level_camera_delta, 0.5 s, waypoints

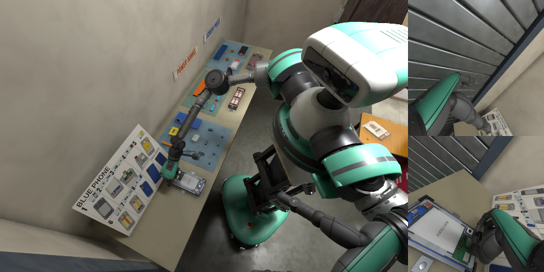R -174 976 372, -3 100 -7, -42 -7 -91, 3, tips 18 33 106, 19 58 108, 6 45 65, -10 42 57, -22 41 52. L 94 314 38, -81 40 42, 47 3 88, 96, tips 15 12 123, 21 -106 124, 4 -106 125, -13 -107 122, -28 -104 102. Base. Camera 1000, -2 83 55, 100 2 0

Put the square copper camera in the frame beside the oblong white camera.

R500501500500500500506t500495500i500506500m500500501r500500500l500500501 L500500500t500500500 B500500500
